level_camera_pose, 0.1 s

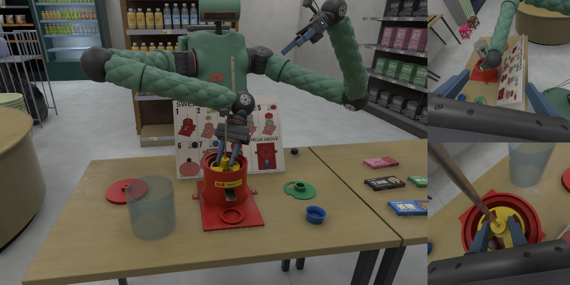R 35 424 777, -30 73 -62, -90 0 43, 36. L 278 100 1024, -74 57 -34, -16 34 93, 110. Camera 556, 0 42 91, 100 1 0
R509606444470573438410500543036 L569525506426557466484534593110

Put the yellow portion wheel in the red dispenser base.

R509606444470573438410500543042
